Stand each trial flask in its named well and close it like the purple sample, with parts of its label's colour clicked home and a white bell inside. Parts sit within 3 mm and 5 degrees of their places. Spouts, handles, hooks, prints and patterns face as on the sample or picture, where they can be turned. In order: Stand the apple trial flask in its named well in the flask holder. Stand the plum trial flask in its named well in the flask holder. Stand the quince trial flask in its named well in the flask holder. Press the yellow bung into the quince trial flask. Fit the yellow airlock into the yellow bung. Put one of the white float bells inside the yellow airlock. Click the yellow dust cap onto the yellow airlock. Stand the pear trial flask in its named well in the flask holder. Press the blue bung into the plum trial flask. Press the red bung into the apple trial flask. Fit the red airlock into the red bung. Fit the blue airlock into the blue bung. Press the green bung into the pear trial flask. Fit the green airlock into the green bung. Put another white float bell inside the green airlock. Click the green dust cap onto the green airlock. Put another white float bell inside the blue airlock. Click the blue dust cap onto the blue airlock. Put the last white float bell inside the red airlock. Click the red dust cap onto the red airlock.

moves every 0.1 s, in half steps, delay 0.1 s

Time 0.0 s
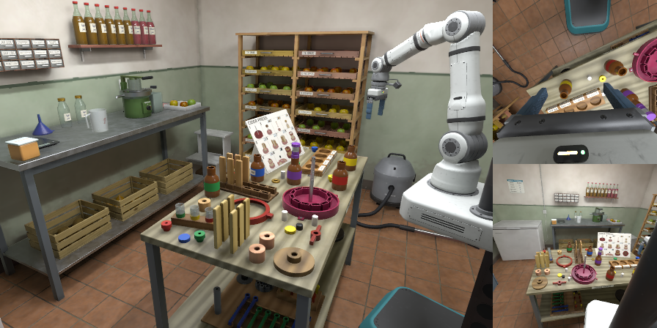C520 R650578622500600500427500432110e681484541

hold
B503500505
B512500518
B523501537
R494502502 B533501557
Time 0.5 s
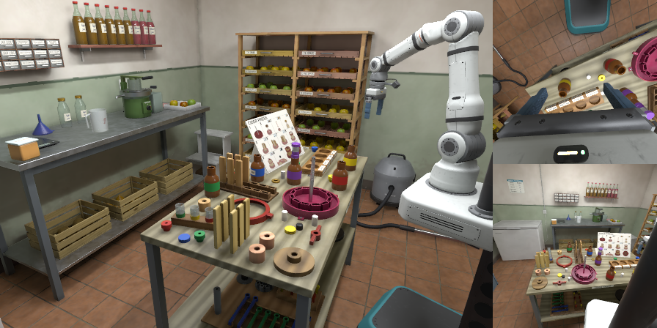C520 R647578623500600500428500431110e679484542

R496502500 B541502574
R498500498 B546503586
B546504591
B541504589
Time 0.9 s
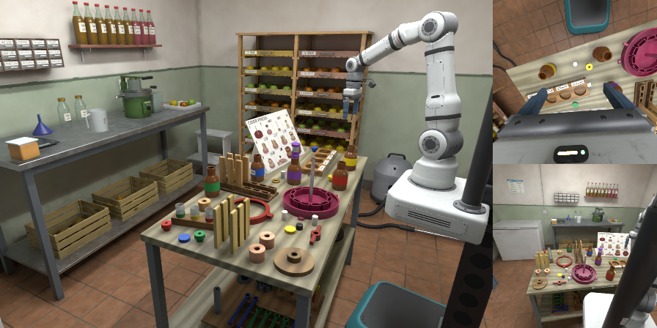C520 R618578625500600500439500421110e664484550

B534506577
B525509551
R498500498 B512510524
R508498502
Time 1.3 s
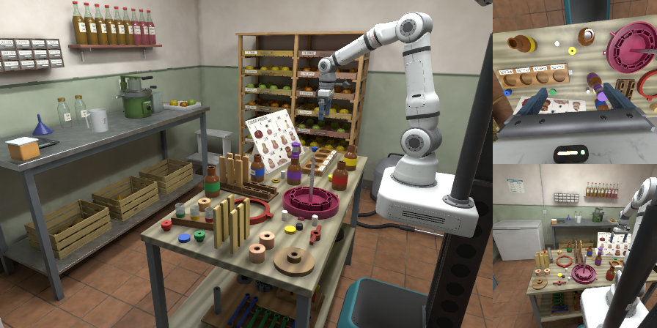C520 R589578620501600500455501411110e647484555

R508496502
hold
hold
hold
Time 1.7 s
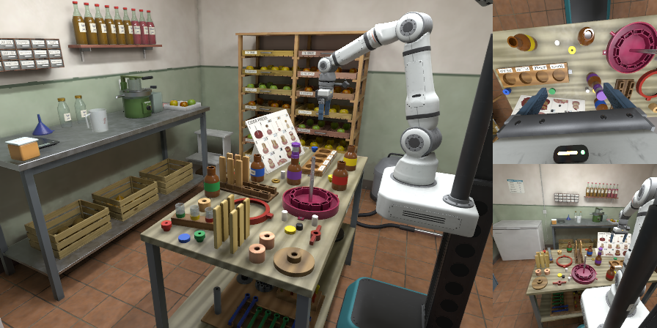C520 R590578621500600500455500411110e646484555

hold
hold
hold
hold
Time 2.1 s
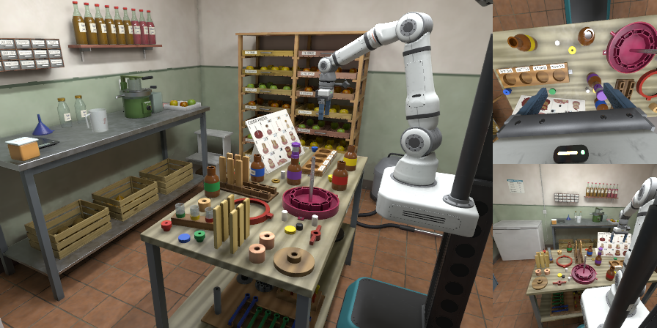C520 R590578621500600500454500411110e646484555

hold
R502504496500498500460 B500500500
R504514494500494500460
R508532488500488500460
R513550483500480500460
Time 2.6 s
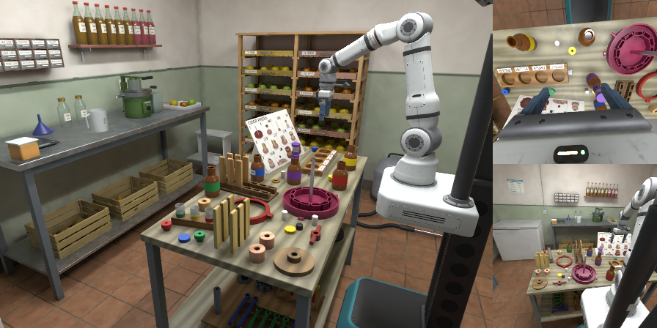C520 R591580620500600500457500410098e647484555

R519562475500470500463
R523562469500464500500
R528556463500462500500
R528548461500462500500
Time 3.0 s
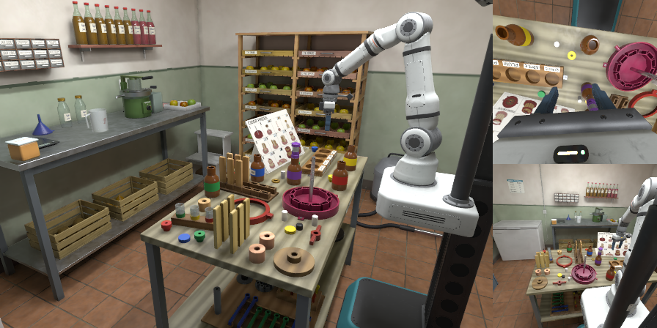C520 R595592615500600500477500403062e646484555

R530540461500462500500
R530536461500462500500
R528532463500462500500
R525532465500462500500
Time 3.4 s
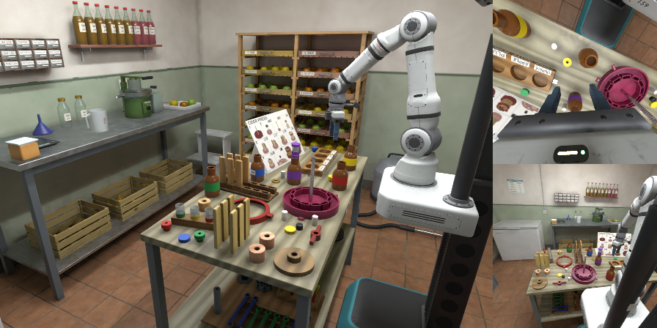C520 R601601606500600500504500400056e648483553

R523532469500462500500
R521534471500462500500
R519534475500462500500
R517536477500464500500
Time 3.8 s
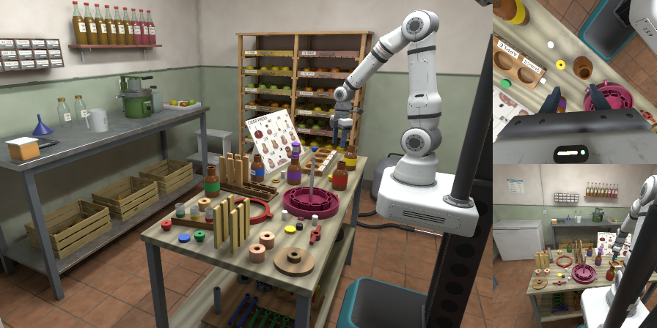C520 R605607600500600501531501405056e649483551

R515534481500466500500
R511532484500472500500
R506528490500480500500
R504524494498490500500
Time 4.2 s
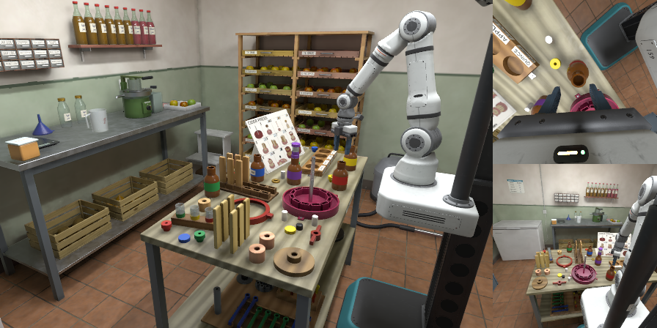C520 R608614596500600500552500414056e648483553

R502516496500496500500
R502510498500498500500
hold
R500502500
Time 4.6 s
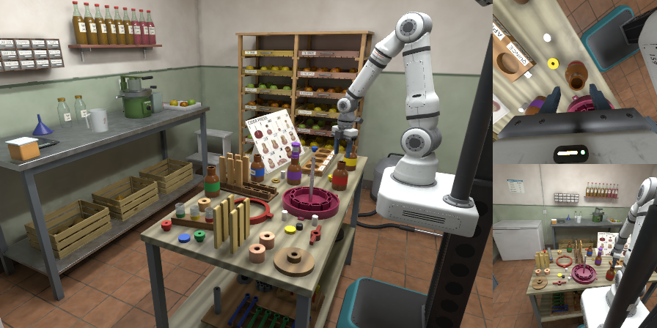C520 R608618596500600500555500416056e646484555

hold
R500500500
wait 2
R502516496
R504536494
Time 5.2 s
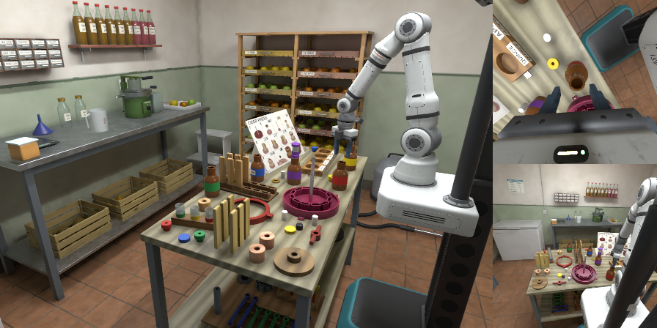C520 R608618596500600500555500416056e646484555

R502550494
R500550496
R500540498
R502526500
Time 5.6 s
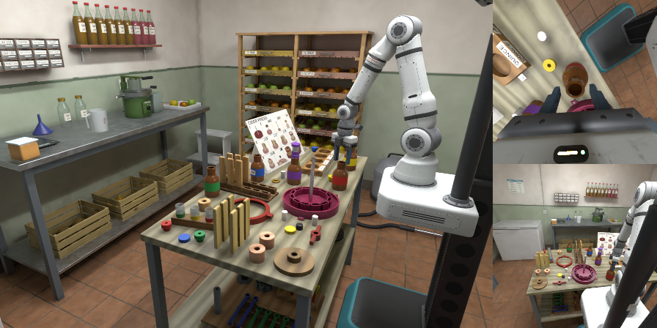C520 R609626595500600500555500416056e640487561

hold
hold
R498500500
R500500500500500500475
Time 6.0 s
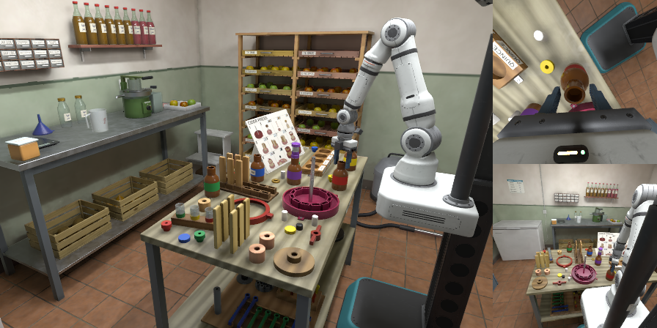C520 R609630595500600500555500416056e637488564

R500500500
hold
hold
hold
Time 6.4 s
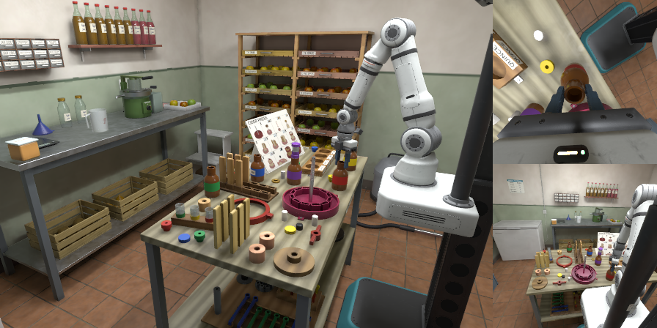C520 R609630595500600500555500416038e637488564

hold
R500500500500500500492
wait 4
R500480500500504500500
R500462502500508500500
R498456504500512500500
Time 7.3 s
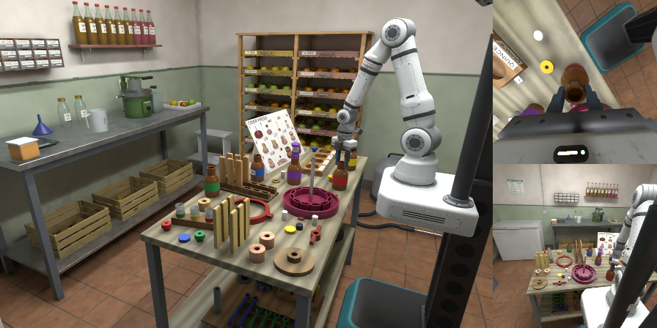C520 R609629595500600500554500416038e638488563

R500460506500518500500
R497464512500526500500
R497462518502534500500
R497464524502538500500
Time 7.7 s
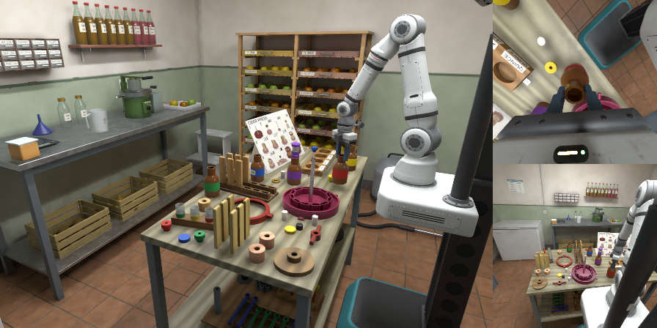C520 R608621596500600499543499410038e643485558

R497468526500540500500
R495474530500540500500
R495476532500540500500
R495480534500540502500
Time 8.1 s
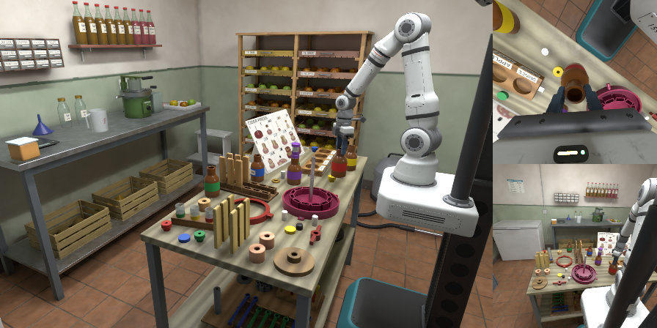C520 R608615601500600500516500401038e646484556

R497482534500542502500
R494486536500540500500
R494488538500540498500
R494490538500540500500
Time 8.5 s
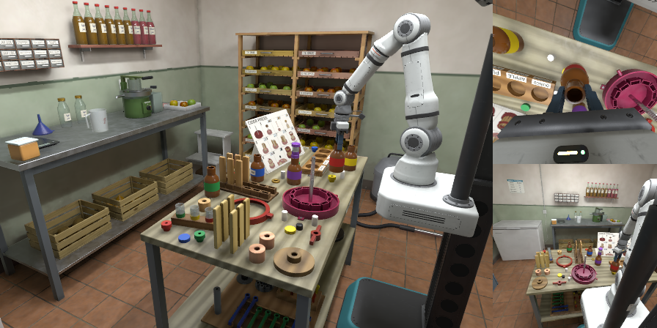C520 R607612608500600500487500401038e646485559

R494488536502540500500
R497488534502538500500
R495492534500538500500
R494496536500538500500
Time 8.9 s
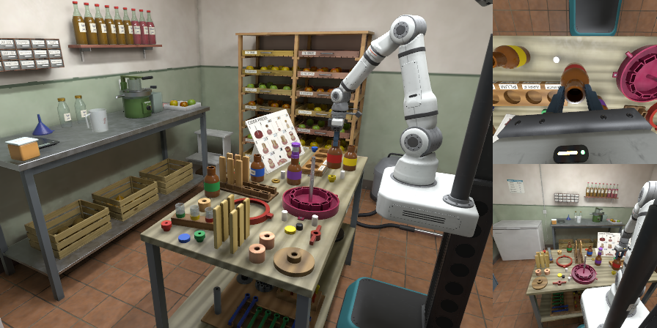C520 R606610616500600500460500408038e644486562

R494496538500538500500
R496496538500540500500
R494496540500540502500
R494498538500540500500
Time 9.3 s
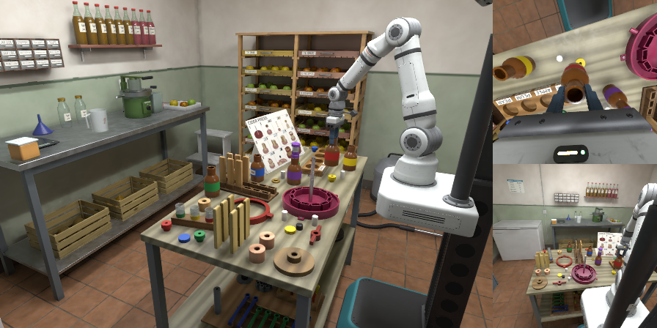C520 R605610624500600500436500423038e642488567

R494498538500540500500
R494498538500540500500
R494498538502540500500
R496498538502540500500
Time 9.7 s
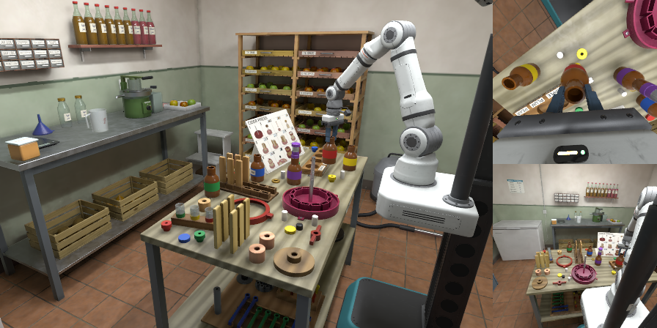C520 R604610631500600500417500444038e640490572

R496498538500540500500
R494498538500540500500
R494498538500540500500
R494498538500540500500
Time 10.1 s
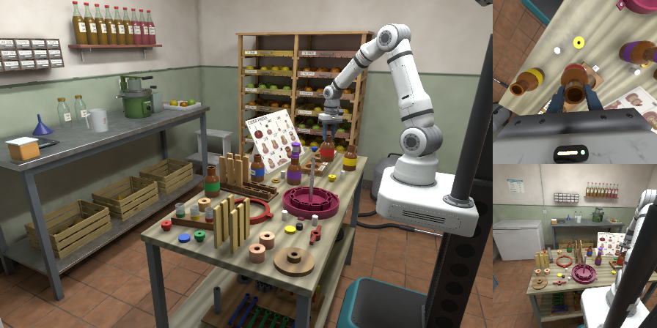C520 R603610639500600500405500470038e639492577

R494498538500540500500
R494498540500540500500
R494498538500540500500
R496498538502540500500
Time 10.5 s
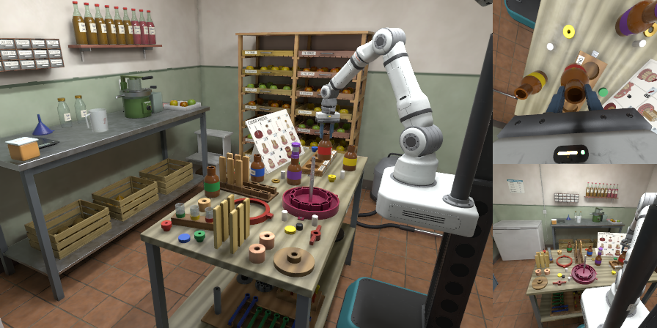C520 R601611647500600500400500499038e637496583

R494500538502540500500
R494500538500540502500
R494500538500540502500
R496500542500540500500
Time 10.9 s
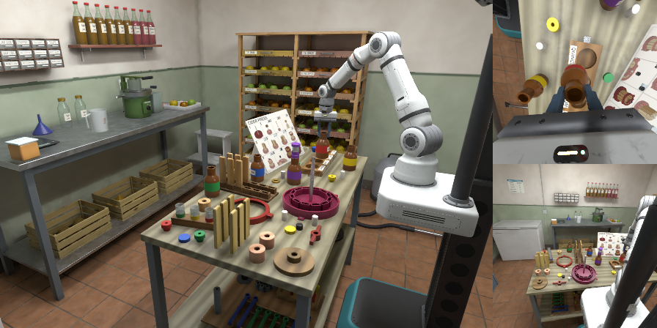C520 R600611655500600500404500527038e636499588

R494502542500538500500
R494504540500534500500
R497504534500528500500
R497504530502518500500
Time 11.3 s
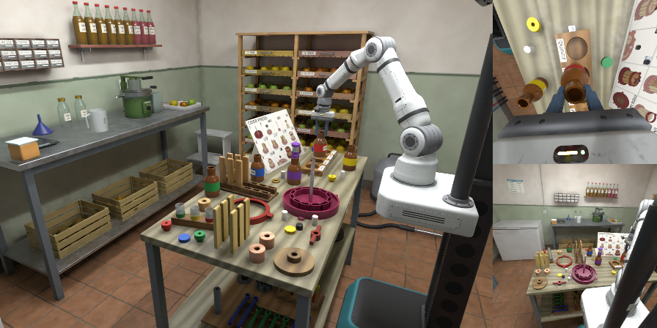C520 R599612664500600500415500552038e634503594

R497506528502510500500
R497506520500506500500
R500504510
hold
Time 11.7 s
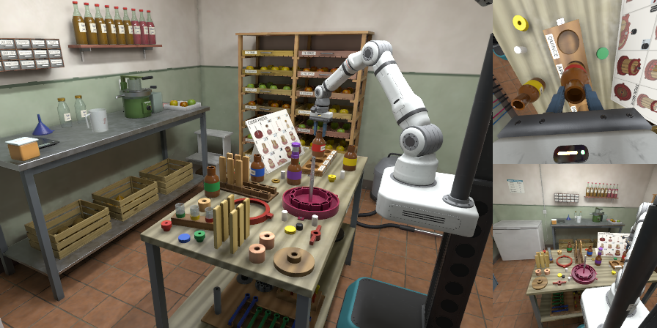C520 R599614669500600500420500560038e633507598

hold
hold
hold
R498514498
R498532498
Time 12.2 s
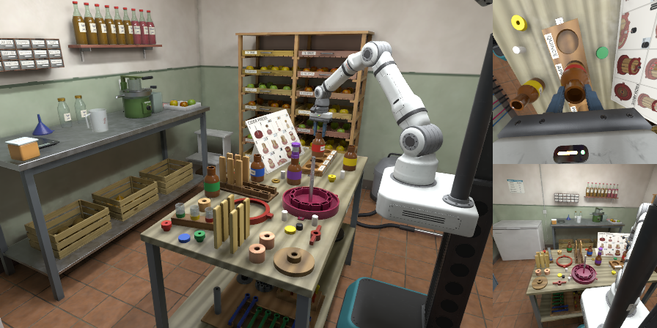C520 R599615670500600500420500560038e633507598

R500540498
R500532500
R502528498
R500528500
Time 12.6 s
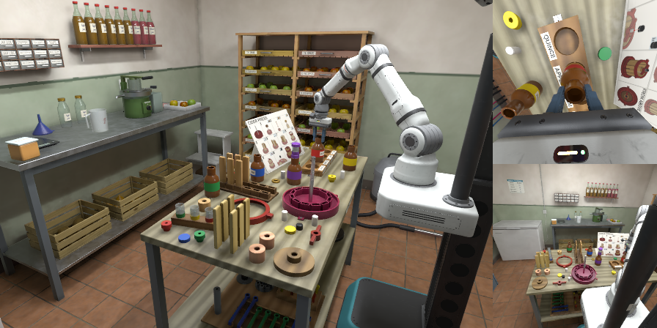C520 R598623670500600500420500560038e632510601

R500524500
R500518500
R502508498
hold
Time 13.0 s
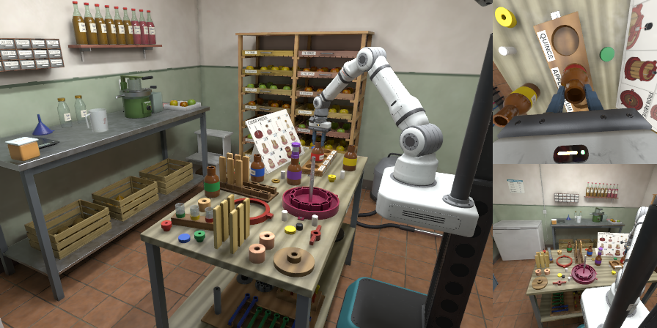C520 R598628670500600500420500560038e630513603

hold
hold
R500500498
R500500498500500500512
hold
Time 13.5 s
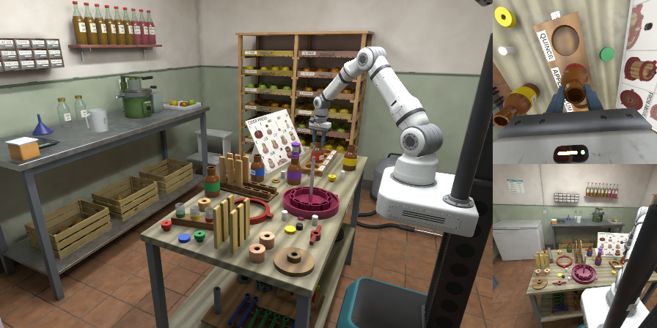C520 R598628670500600500420499560038e630512603

R500500500
hold
hold
hold
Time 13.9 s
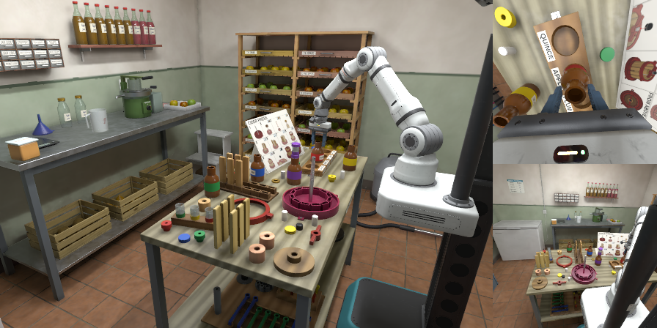C520 R598628669500600500420499560050e630512603

R500480500
R498462498
R488452494500502500500
R475456485498502500506
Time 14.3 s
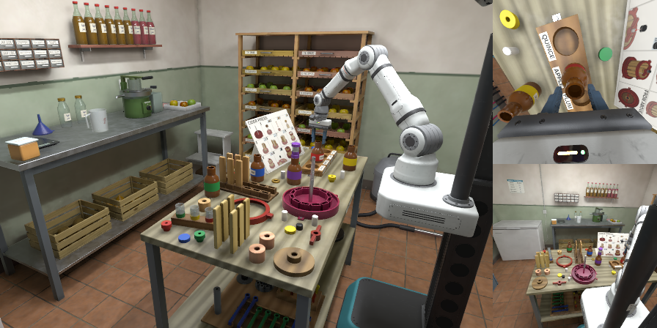C520 R598623669499600500420499560050e631511601

R445466470498504498500
R420478453500508498500
R402490444500510500500
R400496442500510500500
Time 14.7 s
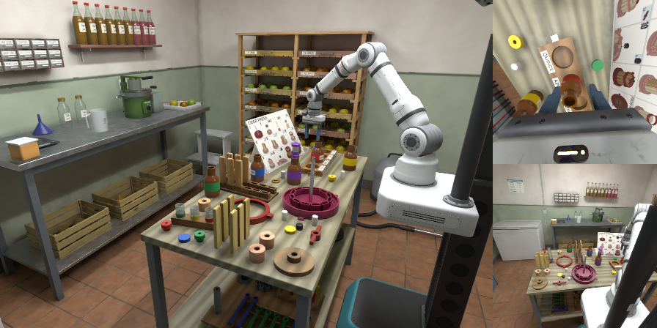C520 R586617662501600500423500564056e627508596

R400502444500510500500
R398502442500510500500
R398502442500510502500
R400500442500510502500
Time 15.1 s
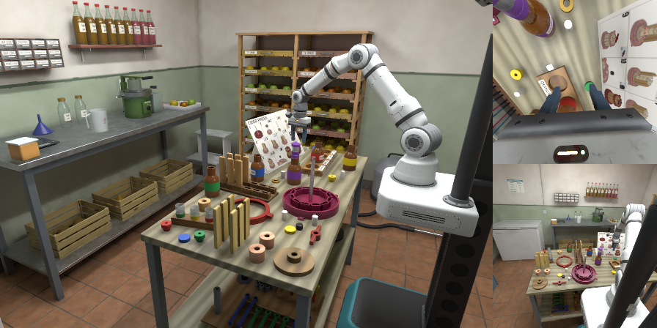C520 R565617651501600500428500569056e617509591

R400498442500510502500
R398496442500510500500
R398496442498510500500
R398496442500508500500
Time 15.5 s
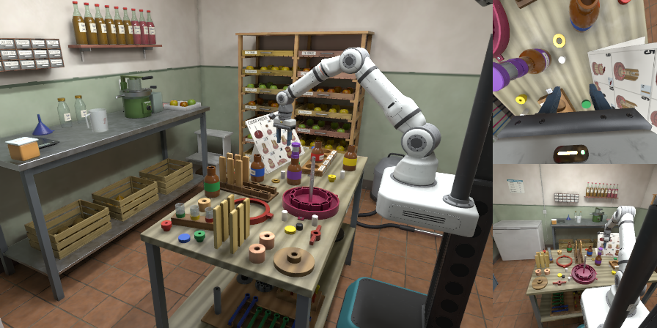C520 R544617639501600500433500574056e607513586

R400496442500508502500
R402496442500508502500
R408500448
R418504455500504500500
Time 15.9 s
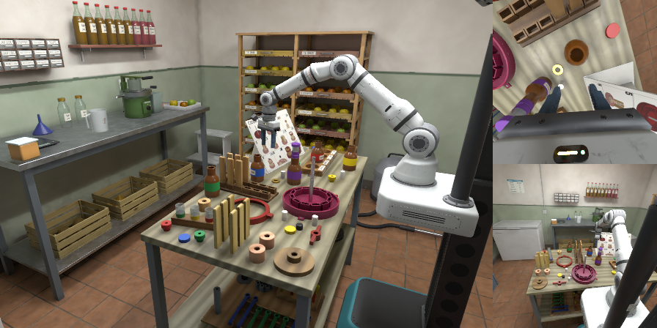C520 R524616627500600500437500578056e596519581

R439506465
R463506478
R482506489
R492506496
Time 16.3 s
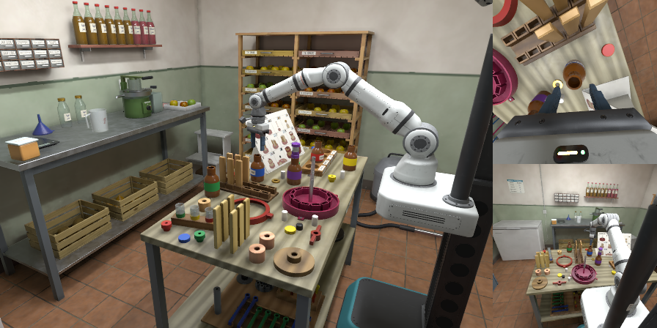C520 R512617621500600500438500579056e589526578

hold
hold
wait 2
R504516500
R506534498
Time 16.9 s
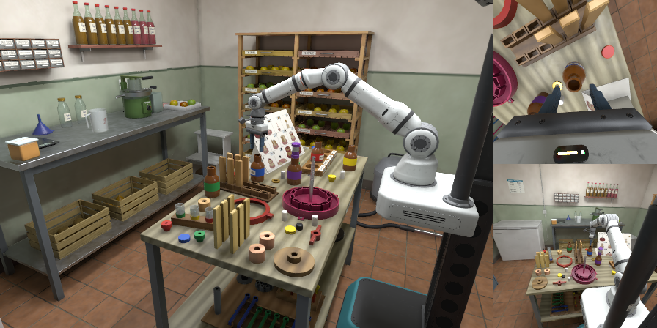C520 R512618621500600500438500579056e588527578

R506548498
R504550500
R502540500
R500526500
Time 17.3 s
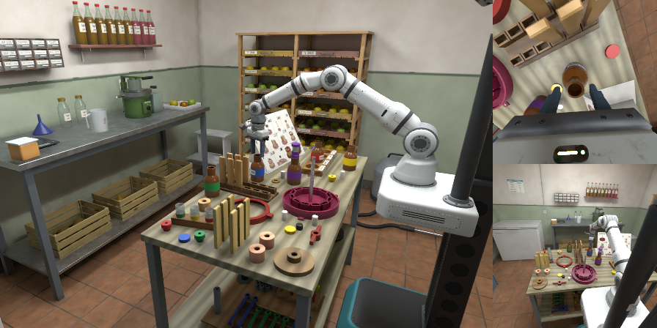C520 R513626620500600500438500579056e587530579

R500510500
hold
hold
R500500500500502500475
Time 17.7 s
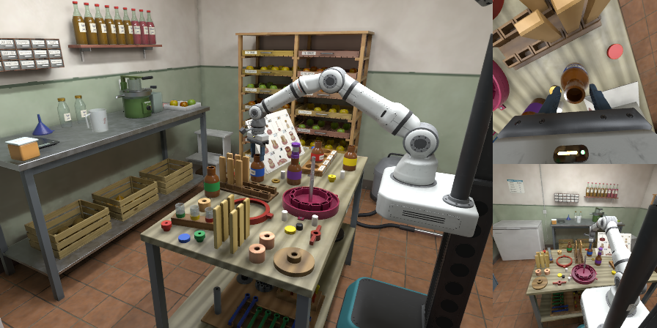C520 R513630621500600500438500579056e586531579

hold
hold
hold
hold
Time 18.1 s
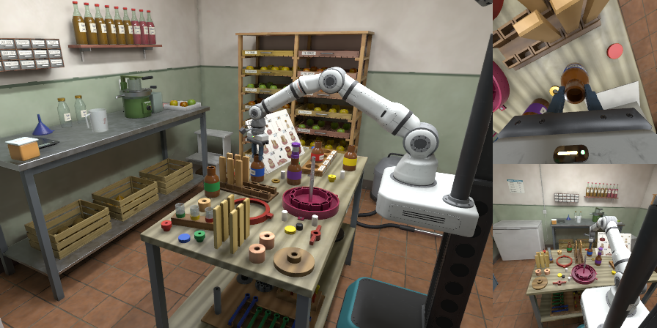C520 R513630621500600500439500579037e586532580

hold
R500498500500500500494
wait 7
R500496500
hold
hold
R502476500500496500500
R504456500500494500500
R510442506500490502500
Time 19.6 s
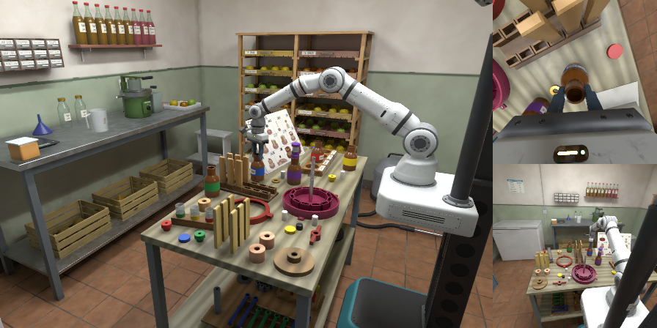C520 R513628621501600500438500578037e586531579

R516438511500486502500
R525440519500478500500
R535442525500472500500
R543448532500466500500
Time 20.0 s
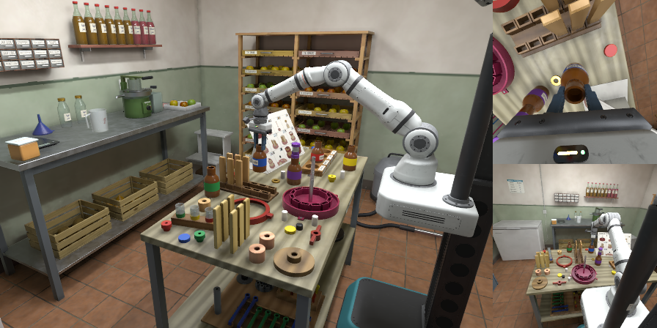C520 R516616623500600500428500570037e590525579

R547452536500464500500
R550456540500462500500
R556460542500462500500
R560462545500462500500
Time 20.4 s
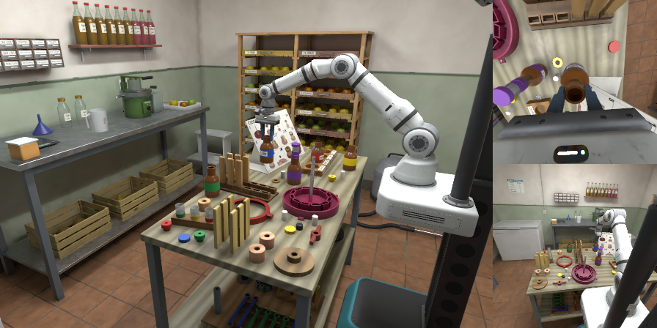C520 R526607631500600500413500549037e597518581

R562464547500460500500
R562468551500460500500
R562470553500460500500
R564472555500462500500
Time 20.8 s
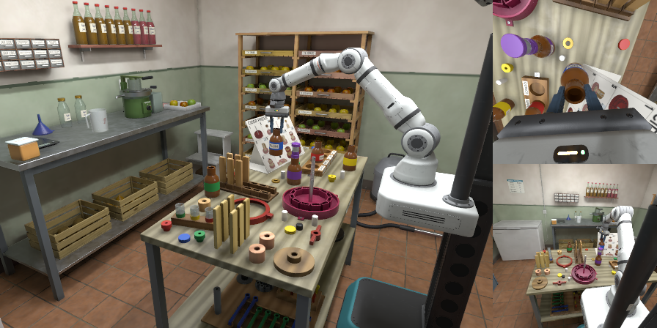C520 R539601641500600500403500523037e605513584

R564474555500462500500
R566478557500460500500
R564480559500460500500
R564480561502460500500
